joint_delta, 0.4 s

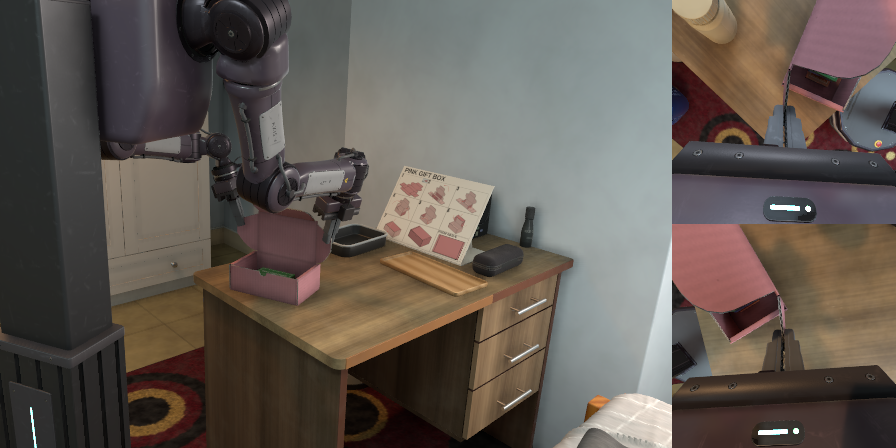R joints 22 -7 17 69 -33 -82 -41, 586 -172 155, 15 26 -95, 86 -50 -1, 2. L joints 35 -3 3 48 -49 -73 -28, 610 91 155, 7 -30 -95, -97 -25 0, 2. Torso joints 878. Base. Camera -709 -655 610, 90 32 -29, 35 -94 4

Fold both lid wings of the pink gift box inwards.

R420499428595599543618498 L399489469650574499624498 B500500500
